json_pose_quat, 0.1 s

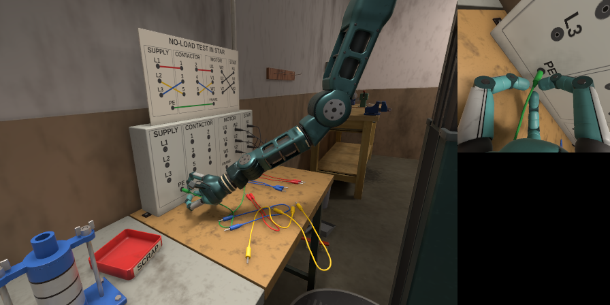R 545 195 52, 94 -2 -35, 16 -87 47, 18, tips 0 -17 137, 15 9 137, -15 8 137. Base. Camera 45 667 381, 55 -79 -27, -82 -57 -4
{"arm": {"position": [0.545, 0.195, 0.052], "rotation": [0.156, 0.795, 0.206, 0.549], "gripper": 0.018, "thumb": [0.000, -0.017, 0.137], "index": [0.015, 0.009, 0.137], "middle": [-0.015, 0.008, 0.137]}, "base": [0.000, 0.000, 0.000]}

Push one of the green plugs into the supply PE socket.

{"arm": {"position": [0.545, 0.196, 0.052], "rotation": [0.156, 0.795, 0.207, 0.549], "gripper": 0.009, "thumb": [0.000, -0.013, 0.137], "index": [0.011, 0.006, 0.137], "middle": [-0.010, 0.006, 0.137]}}
